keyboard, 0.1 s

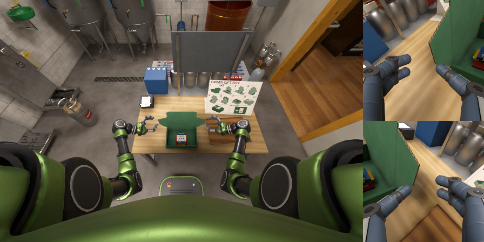R 201 776 437, -63 39 68, 58 -36 74, 39, tips 0 -28 145, 12 27 147, -12 28 146. L -203 776 436, 62 39 68, 58 36 -73, 40, tips 0 29 146, 12 -28 147, -12 -29 146. Base. Camera 947, 0 87 50, 100 0 0

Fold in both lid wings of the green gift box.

R> a7 f3 k1 q1 x7 thumb 0 2 0 index 0 -3 0 middle 0 -2 0 L> d6 f2 k1 e1 x8 thumb 0 -3 0 index 0 3 0 middle 0 2 0
